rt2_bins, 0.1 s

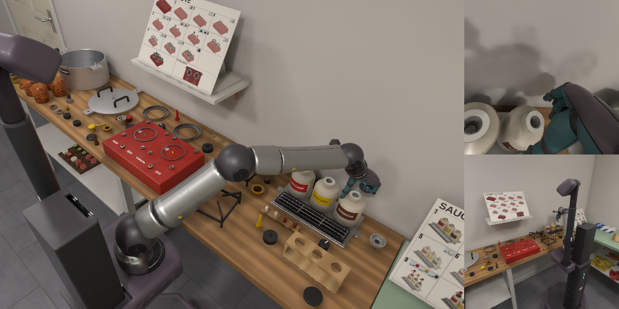R 680 -399 149, 1 0 -100, 87 -50 0, 67, tips 15 -9 124, 15 101 125, 6 44 75, -10 41 66, -22 39 59. Base. Camera -200 -519 942, 60 46 -65, 64 -77 5

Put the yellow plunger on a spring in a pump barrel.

0 121 135 134 128 128 133 126 128 129 128 128 127 128 128 128 128 128 128 128 128 128 128 128 128 128
